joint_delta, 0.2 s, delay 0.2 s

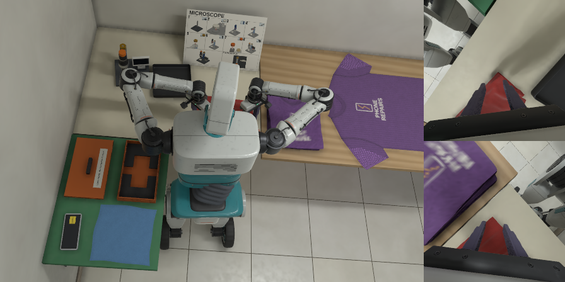R joints 98 55 -111 124 -89 81 35, 336 -233 52, -11 -6 -99, -55 84 1, 50. L joints 90 23 -101 116 -100 76 48, 365 26 53, 8 -8 -99, 73 68 0, 50. Torso joints 339. Base. Camera -706 199 1789, 47 -12 -88, -5 -99 10

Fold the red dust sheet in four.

R481474517420575494790500 L489451499516422547925500 B500500500
